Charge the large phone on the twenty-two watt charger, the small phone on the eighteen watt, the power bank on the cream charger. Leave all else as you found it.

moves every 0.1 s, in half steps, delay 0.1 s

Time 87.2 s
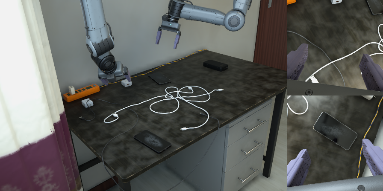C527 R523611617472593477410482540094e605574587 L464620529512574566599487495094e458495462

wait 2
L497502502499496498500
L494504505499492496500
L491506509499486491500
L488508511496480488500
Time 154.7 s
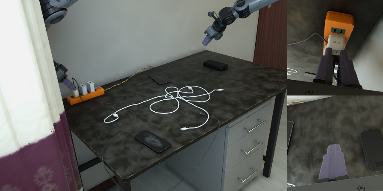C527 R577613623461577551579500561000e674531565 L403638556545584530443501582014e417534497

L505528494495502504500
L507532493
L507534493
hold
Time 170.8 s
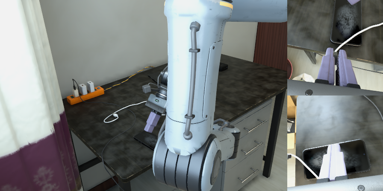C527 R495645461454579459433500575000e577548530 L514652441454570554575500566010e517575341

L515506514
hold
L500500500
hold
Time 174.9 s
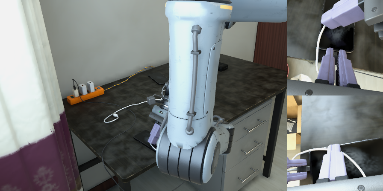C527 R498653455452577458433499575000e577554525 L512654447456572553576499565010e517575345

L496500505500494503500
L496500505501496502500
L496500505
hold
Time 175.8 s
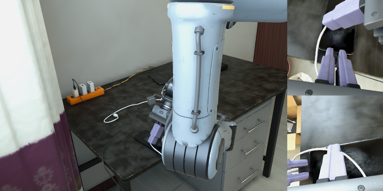C527 R498653455451577459434498575000e577554525 L511654448453572551574500568010e518575347

R529528489 L475494523506498505500
R533530484501496492500 L475492520
R536530482 L478492518506498505500
R538532480
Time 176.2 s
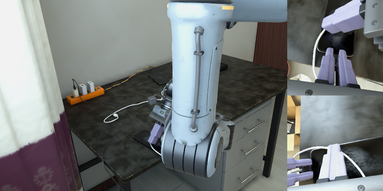C527 R498653455450577460434497575000e578554524 L510654449453572551573500568010e518576348

hold
hold
R526530489 L487496509504498502500
R521528492 L495498504501498502500
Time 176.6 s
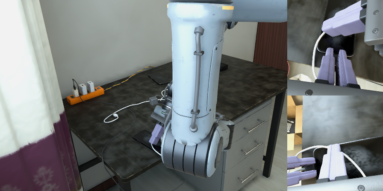C527 R499653454450577460434496575000e578554524 L510654449453572551573500568010e518576348

R516526496 L502498499501500502500
R513524501 L505500494500500500500
R508522504
R505522506
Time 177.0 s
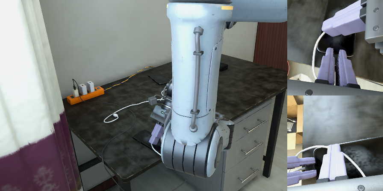C527 R499653454452578458433499574000e577554525 L510654449453572551573500568010e518576348

hold
hold
R504516505503500498500 L505500496499500498520
R501510502502500499500 L503500498
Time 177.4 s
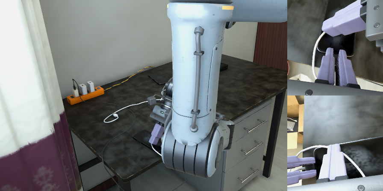C527 R499653454453578458433500574000e577553525 L510654449453572551573500568010e518576348

R501504502
R500498500500500500500
R500486500 L500500500
R500474500
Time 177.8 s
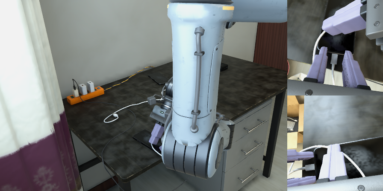C527 R499652454454578457433500574000e577553525 L510654449453572550573500568030e518576348

R500482500
hold
hold
hold
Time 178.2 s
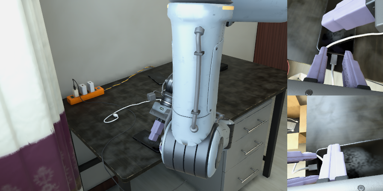C527 R499649454454578457433500574000e577552527 L510654449453573550573500568030e518576348

hold
hold
hold
R507484507500500500530 L493484507
R519466516 L483464517501500502500
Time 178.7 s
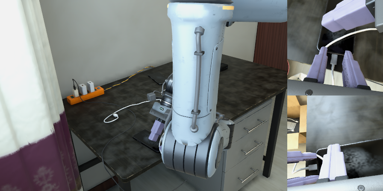C527 R499648454454578457433500574000e578551528 L510654449453573550573500568030e518576348

R529446526 L473444531
R535432531 L468432538e467498516
R536424533501500502500 L470438534e456496522
R550430525 L465454523e452494522
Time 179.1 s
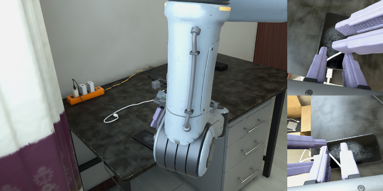C527 R503635461451577459434498575029e585539536 L507640456454572552574499567031e511575350

R554446517 L463476510e460494519
R553464511 L464492504e473496514
R531476502 Le488498511
R506488505
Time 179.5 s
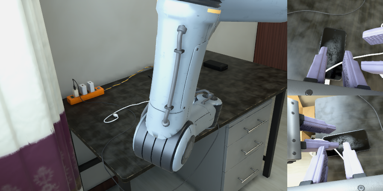C527 R511624465452577458433499574030e590528541 L502635458453572551573500568030e505574353

L500502497500498500500
R500500500
L500500500
hold
B501500499
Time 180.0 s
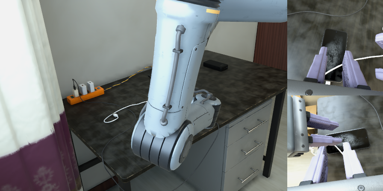C527 R512623466453578458433499574030e590528541 L502635458452572551573500569030e505574353

B506503494
B514508484
B525514471
L494500499 B535519460
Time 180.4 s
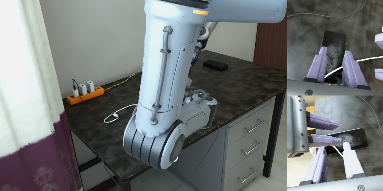C527 R509623467451578460436499577030e589528539 L498635460455572553576500565030e496574355

B543522451
B549525444
B554527439
B557529436
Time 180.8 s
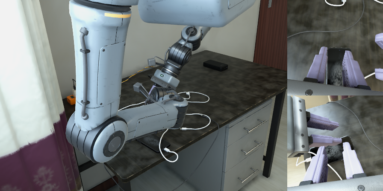C527 R495623472445578469450499587030e587528530 L484635467464572560586500552030e464574364

B557529435
B555528437
B552526441
R501500502 B547523447
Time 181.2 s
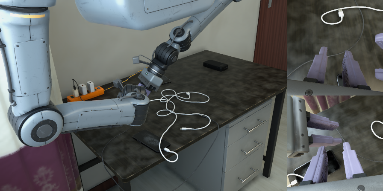C527 R481623481440578480468499595030e583528520 L469635479476572565594500534030e430574381

B540520454
B531517464
B521512475
B511506487
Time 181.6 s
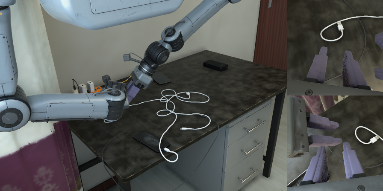C527 R473623488438577487479499598030e579528515 L461635487484572568597500523030e412574394

hold
hold
hold
hold
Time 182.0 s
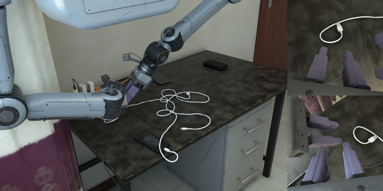C527 R474623489438578488480499598030e579528514 L461635487485572568598500522030e411574395

hold
hold
hold
R517506517501512502505
R540512538504528505500
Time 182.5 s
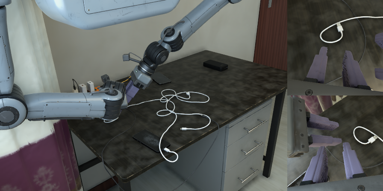C527 R474623489438577488481499598030e580527514 L461635488485572568598500522030e411574395

R566520558506542508500
R580524573507554510500
R587524580508558511500
R590524581509560513500
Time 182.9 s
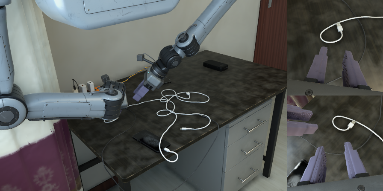C527 R489627503434574514515495599035e586522510 L461635488485572568598500522030e411574395

R592526579508560511500
R592526579508560511500
R591526582508560511500
R593526578508560511500
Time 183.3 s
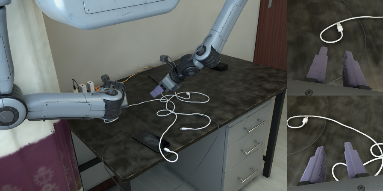C527 R506632519439567543552493585035e588524506 L461635487485572568598500522030e411574395

R595524577508560511500
R597526576508560511500
R598526578508562511500
R594526573507560510500
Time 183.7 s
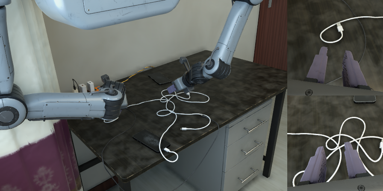C527 R530638538463558572587496549035e588533498 L461635488485572568598500522030e411574395

R576520558506548508500
R556514544505536506500
R534510527504522502500
R517506513501512502500
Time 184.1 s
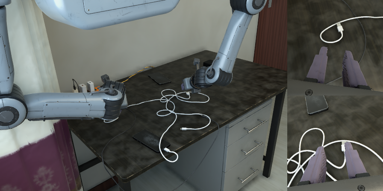C527 R545642550485553583598500518035e587538494 L461635488485572568598500522030e411574395

R505502504
hold
hold
hold
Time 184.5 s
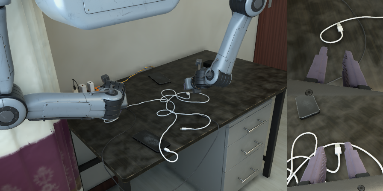C527 R547642551487553584599500515035e587538494 L461635488485572568598500522030e411574395

R499514516
R497528530
R494534536
R495536533502498499500
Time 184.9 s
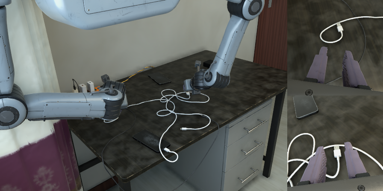C527 R546647556487553584599500515035e584542494 L461635488485572568597500522030e411574395

R498532521
R499526508
R501520502
R500512500
